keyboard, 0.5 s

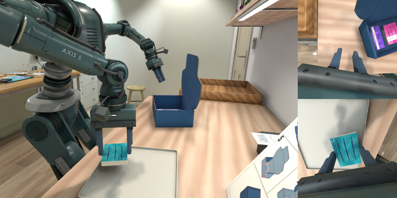R -85 284 484, 1 100 -1, -99 1 -11, 64. L 75 207 1109, 42 89 -19, -45 2 -89, 30. Base. Camera 345, 1 28 96, 100 -2 0

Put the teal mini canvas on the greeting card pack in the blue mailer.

R> d41 r26 w63 q20 x4
